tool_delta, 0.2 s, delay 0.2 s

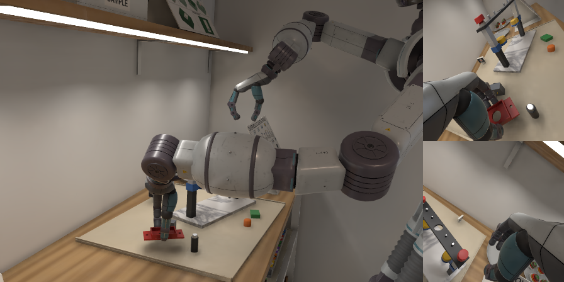R 136 186 1479, 0 100 0, -95 0 31, 44, tips 21 26 153, 34 90 155, 9 90 155. L -107 441 1011, -1 100 -1, 22 0 -98, 45, tips 21 -24 153, 34 -89 154, 9 -89 154. Base. Camera 1327, 1 19 98, 100 -5 0

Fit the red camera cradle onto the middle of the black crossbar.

R500500500500500500501t500500500i500500500m500500500 L507496426500500499485t501491499i499504499m500505499 B500500500
